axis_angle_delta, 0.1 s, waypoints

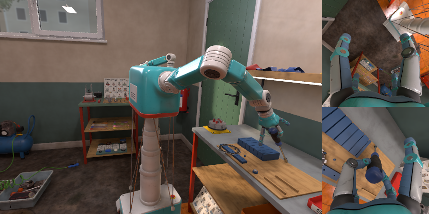R 420 -590 175, 57 -7 -82, -12 -99 0, 28, tips 0 -22 123, 80 0 120, 0 19 124, -86 0 117. L 299 363 330, 0 0 -100, 0 -100 0, 126, tips 0 73 123, 73 0 123, 0 -73 123, -73 0 123. Base. Camera -366 -1096 482, 36 90 -24, 93 -36 3

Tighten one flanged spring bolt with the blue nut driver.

right position: -0.1 -0.1 0.0; rotation: 0.17 0.99 -0.04 0.9; gripper: 1.0; thumb: 0.0 3.5 -2.4; index: -0.1 0.0 0.0; middle: 0.0 -4.3 -3.9; ring: -0.2 0.0 -0.2
left position: 0.0 0.0 0.0; rotation: 0.85 0.50 -0.13 0.1
base: 0.0 0.0 0.0
